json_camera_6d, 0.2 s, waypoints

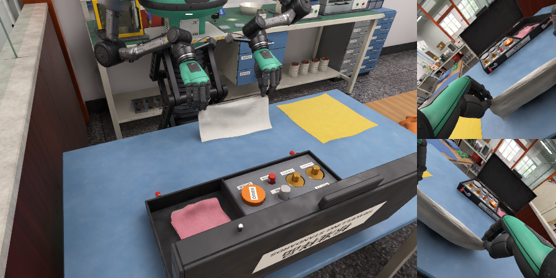R -20 -108 854, 5 87 49, 44 42 -79, 0, tips 12 46 122, 18 56 126, 2 56 126, -13 48 122, -28 50 109. L 188 -163 922, 5 88 48, -36 -43 83, 0, tips 17 -49 121, 23 -58 127, 4 -52 124, -12 -49 122, -28 -50 109. Base. Camera 546, 1 -79 -61
{"right": {"position": [-0.020, -0.108, 0.854], "rotation": [0.894, -0.257, 0.366, 0.444, 0.418, -0.792], "gripper": 0.000, "thumb": [0.012, 0.046, 0.122], "index": [0.018, 0.056, 0.126], "middle": [0.002, 0.056, 0.126], "ring": [-0.013, 0.048, 0.122], "little": [-0.028, 0.050, 0.109]}, "left": {"position": [0.188, -0.163, 0.922], "rotation": [-0.932, 0.213, -0.294, -0.360, -0.434, 0.826], "gripper": 0.000, "thumb": [0.017, -0.049, 0.121], "index": [0.023, -0.058, 0.127], "middle": [0.004, -0.052, 0.124], "ring": [-0.012, -0.049, 0.122], "little": [-0.028, -0.050, 0.109]}, "base": [0.000, 0.000, 0.000]}

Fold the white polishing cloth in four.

{"right": {"position": [-0.020, -0.118, 0.848], "rotation": [0.893, -0.255, 0.370, 0.449, 0.526, -0.722], "gripper": 0.000, "thumb": [0.019, 0.071, 0.109], "index": [0.020, 0.036, 0.117], "middle": [0.005, 0.046, 0.120], "ring": [-0.013, 0.049, 0.122], "little": [-0.028, 0.050, 0.109]}, "left": {"position": [0.187, -0.174, 0.915], "rotation": [-0.932, 0.216, -0.292, -0.363, -0.544, 0.757], "gripper": 0.000, "thumb": [0.020, -0.072, 0.108], "index": [0.019, -0.036, 0.117], "middle": [0.004, -0.046, 0.121], "ring": [-0.012, -0.049, 0.122], "little": [-0.028, -0.050, 0.109]}, "base": [0.000, 0.000, 0.000]}
